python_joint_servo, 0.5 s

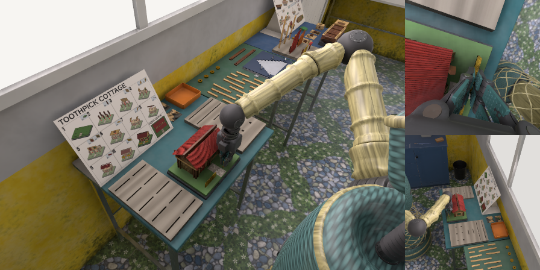R joints 125 51 51 131 -79 -69 -25, 549 -197 62, -1 0 -100, -100 -9 1, 3. Torso joints 511. Camera 193 370 890, 45 -52 -72, -74 -68 3
arm.servo_j([2.182, 0.891, 0.895, 2.287, -1.385, -1.210, -0.432])
arm.gripper.move(0.003)
torso.move(0.511)

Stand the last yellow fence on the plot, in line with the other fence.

arm.servo_j([2.159, 0.891, 0.895, 2.287, -1.409, -1.202, -0.424])
arm.gripper.move(0.000)
torso.move(0.510)
